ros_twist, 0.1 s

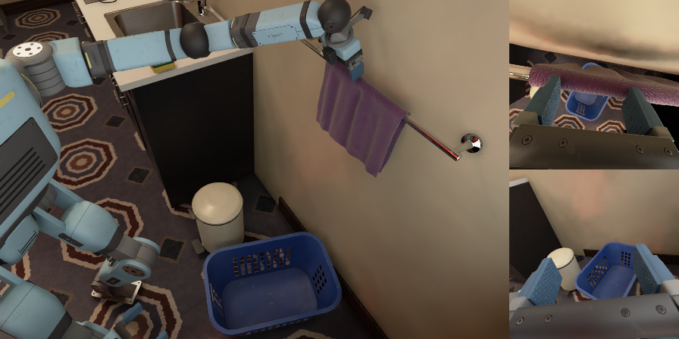R 458 -114 804, 41 91 -7, 91 -42 -2, 94. L 812 561 1202, 30 30 -90, 71 -70 0, 80. Camera 799 -298 1721, -18 63 -76, 96 27 -1

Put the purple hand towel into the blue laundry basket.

right_twist: {linear: {x: 0.000, y: 0.000, z: 0.000}, angular: {x: 0.00, y: 0.00, z: 0.00}}
right_gripper: {position: 0.094}
left_twist: {linear: {x: 0.001, y: 0.011, z: -0.019}, angular: {x: 0.00, y: 0.00, z: 0.00}}
left_gripper: {position: 0.080}
